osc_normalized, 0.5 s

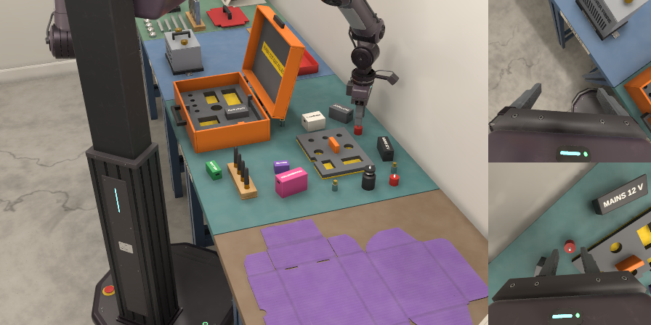R 381 -521 858, 0 0 -100, -99 -13 0, 42. L 337 336 970, 34 0 -94, 0 -100 0, 110. Base. Camera -1229 -908 1817, 74 36 -57, 42 -91 -3

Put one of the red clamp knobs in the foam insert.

[-0.009, -0.002, -0.119, 0.002, 0.002, -0.014, 0.23, 0.000, 0.000, 0.000, 0.000, 0.000, 0.000, -1.00, 0.000, 0.000, 0.000]
